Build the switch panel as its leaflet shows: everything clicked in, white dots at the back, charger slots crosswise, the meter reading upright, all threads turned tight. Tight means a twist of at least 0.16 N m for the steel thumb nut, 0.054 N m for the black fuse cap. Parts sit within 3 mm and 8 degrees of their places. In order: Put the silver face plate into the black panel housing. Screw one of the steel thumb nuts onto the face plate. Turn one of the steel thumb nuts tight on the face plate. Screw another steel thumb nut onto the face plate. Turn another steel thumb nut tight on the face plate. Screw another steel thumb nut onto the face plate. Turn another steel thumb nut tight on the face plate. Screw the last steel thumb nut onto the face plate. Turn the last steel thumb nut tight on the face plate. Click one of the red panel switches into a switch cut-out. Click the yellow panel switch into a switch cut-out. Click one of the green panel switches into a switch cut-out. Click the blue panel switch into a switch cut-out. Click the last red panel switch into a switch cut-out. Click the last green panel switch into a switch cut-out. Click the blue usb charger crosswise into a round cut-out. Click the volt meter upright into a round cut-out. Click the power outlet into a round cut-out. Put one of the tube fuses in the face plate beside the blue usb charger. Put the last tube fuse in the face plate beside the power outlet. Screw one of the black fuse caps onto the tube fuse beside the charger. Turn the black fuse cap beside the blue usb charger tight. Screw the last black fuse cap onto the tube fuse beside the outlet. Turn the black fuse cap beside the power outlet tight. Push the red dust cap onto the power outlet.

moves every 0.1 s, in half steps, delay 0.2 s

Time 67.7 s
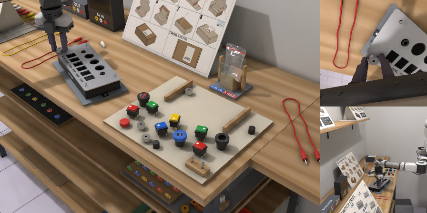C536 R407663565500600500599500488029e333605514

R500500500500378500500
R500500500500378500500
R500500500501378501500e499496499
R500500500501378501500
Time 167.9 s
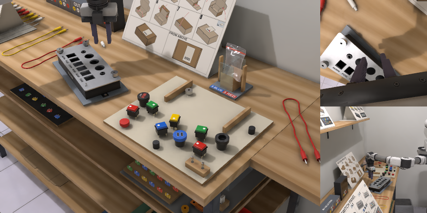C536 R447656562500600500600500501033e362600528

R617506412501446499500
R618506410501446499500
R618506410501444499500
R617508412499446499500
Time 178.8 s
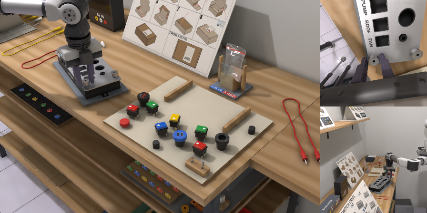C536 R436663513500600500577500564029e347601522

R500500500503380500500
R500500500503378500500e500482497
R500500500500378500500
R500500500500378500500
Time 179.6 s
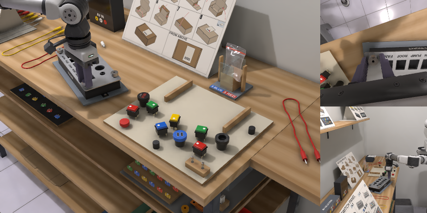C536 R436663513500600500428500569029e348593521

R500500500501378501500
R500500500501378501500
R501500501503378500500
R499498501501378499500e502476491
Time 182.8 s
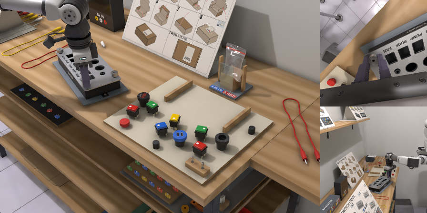C536 R437663513501600501485499599021e347596522

R497500500497624503500
R497500500499624501500
R497502500499624501500
R497502503499624501500
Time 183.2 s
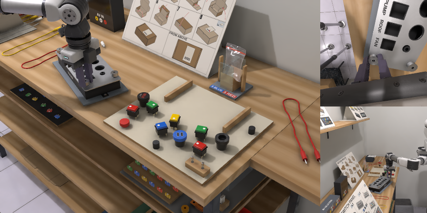C536 R436663513501600500565499576021e347601522

R499502501497624500500
R499502501499626501500
R499502501499626501500
R499502501499626501500e503520503
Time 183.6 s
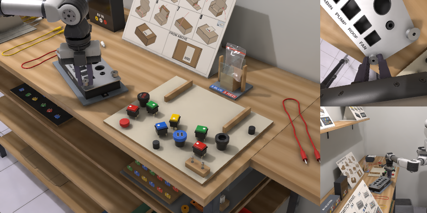C536 R436663513501600500600499500021e347604523

R499502501499624501500
R499502501499624501500
R500502500497624500500
R500502500497600500500
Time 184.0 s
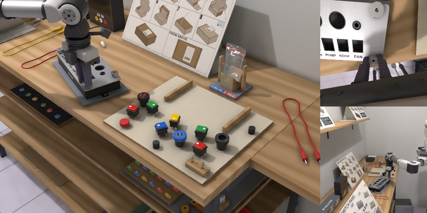C536 R436663513500600500564500423021e347607523

R500502500499554501500
hold
hold
hold
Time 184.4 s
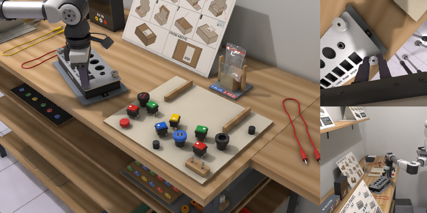C536 R436663513500600500504500400021e347609523

R500502500500500500510
R500502500500500500508
hold
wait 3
R500498500500474500500
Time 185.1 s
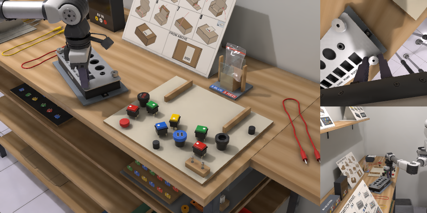C536 R436663513500600500503500400029e347609523

R500498500500430500500
R500500500500394500500
R500500500501380501500
R500500500501378501500e500492500
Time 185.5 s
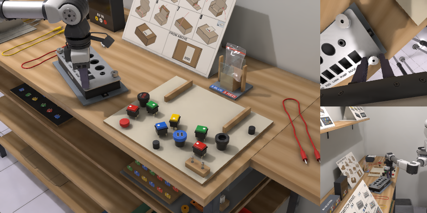C536 R436663513500600500523500403029e347608523

R500500500503378500500
R500500500503378500500
R500500500503378500500
R501500501500378500500
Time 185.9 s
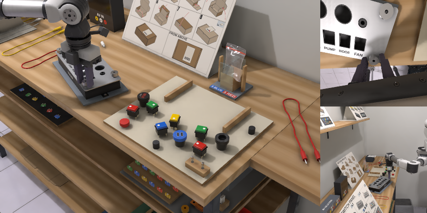C536 R436663513500600500588500452029e347606523

R500500500500378500500
R500500500500378500500e497488497
R500500500503378500500
R500500500503378500500
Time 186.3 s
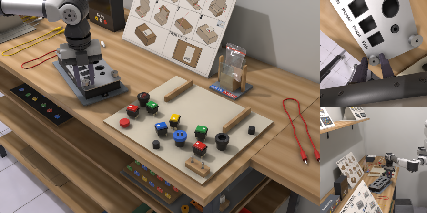C536 R436663514500600500594500534029e347602523

R500498500501378501500e503488500
R500500500500378500500
R500500500501378501500
R500500500503378500500
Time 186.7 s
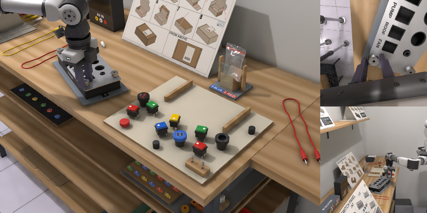C536 R436663513500600500537500593029e347599522

R500500500503378500500
R500500500501378499500
R500500500500378500500e503486497
R500500500501378501500
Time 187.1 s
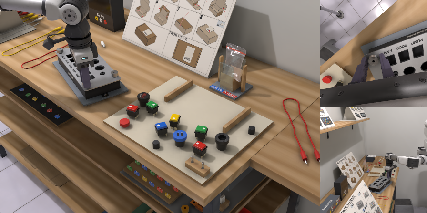C536 R436663513500600500455500589029e347596522

R500500500501378501500
R500498500503378500500
R500500500503378500500
R499500501501378501500e504478496
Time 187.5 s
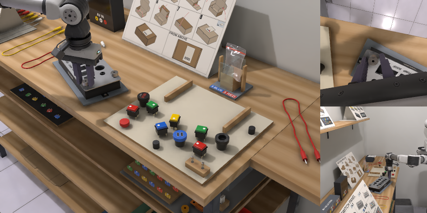C536 R436663513500600500403500525029e348591521

R501500501500380500500
R500500500501404499500
R500500500501448499500
hold
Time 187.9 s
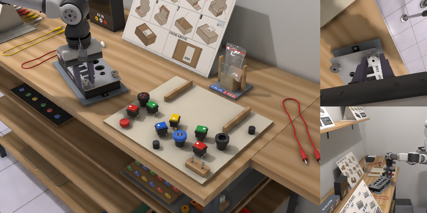C536 R436663513500600500417500445029e349587520

hold
hold
R500500500500500500472
hold
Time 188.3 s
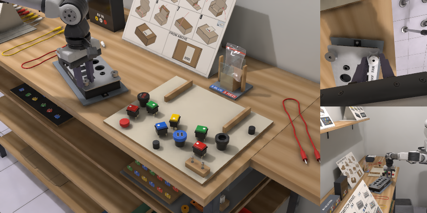C536 R436663513500600500432500427029e349585519

hold
hold
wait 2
R500500500500526500500
R500500500499570501500
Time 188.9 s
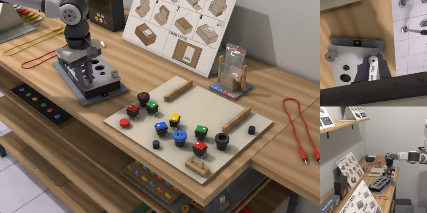C536 R436663513500600500432500427021e349585519

R500500500499606501500
R500500500499620501500
R500500500497622500500
R499500499497622500500
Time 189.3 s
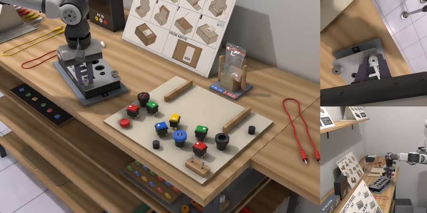C536 R436663513500600500405500470021e348587520

R499500499497622500500e497532506
R499500499499622501500
R499500499497622500500
R499500499497622500500
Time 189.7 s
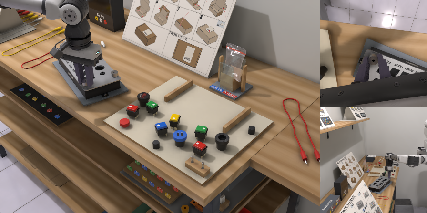C536 R436663513500600500414500551021e348592521

R497500500499622501500
R497500500499622501500
R497500500497622500500
R497500500497622500500
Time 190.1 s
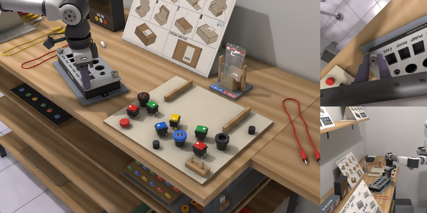C536 R437663513500600501482500598021e347597522

R497500500499622501500
R496500502499622501500
R496500502499622501500
R496500502499622501500
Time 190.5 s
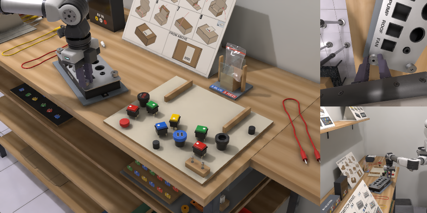C536 R437663513501600500562499579021e347600522

R497500503499622501500
R499500501499622501500
R499500501499622501500e500520503
R499500501499622501500
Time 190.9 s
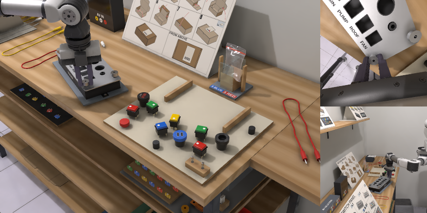C536 R436663513501600500600499506021e347603522

R499500501499622501500
R499500501499622501500
R500500503499622501500
R501500501497622500500
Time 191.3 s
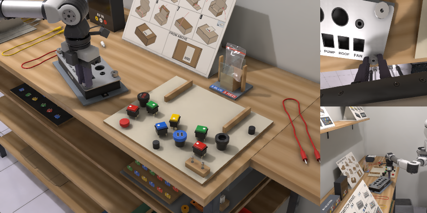C536 R436663513500600500571500429021e347607523

R500500500497596500500
R500500500499550499500
R500500500500516500500
hold
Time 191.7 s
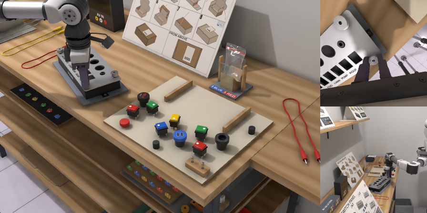C536 R436663513500600500505500400021e347609523

hold
R500500500500498500510
R500500500500498500508
hold
hold
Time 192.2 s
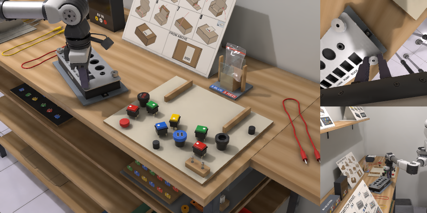C536 R436663513500600500503500400021e347609523

R500500500500492500500
R500500500500454500500
R500500500500410500500
R500500500501382501500e497494500
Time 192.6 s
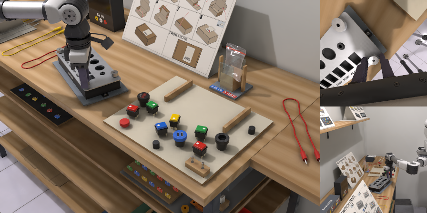C536 R436663513500600500505500400029e347609523

R500500500501376501500
R501500501503376500500
R501500501503376500500
R500500500503376500500
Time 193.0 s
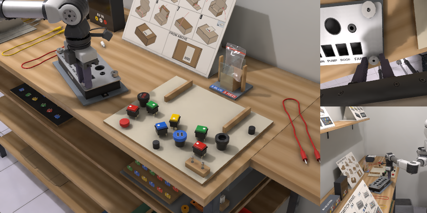C536 R436663513500600500569500428029e347607523

R500500500500378500500e499488499
R500500500500378500500
R500500500500376500500
R499500499503376500500e497488497
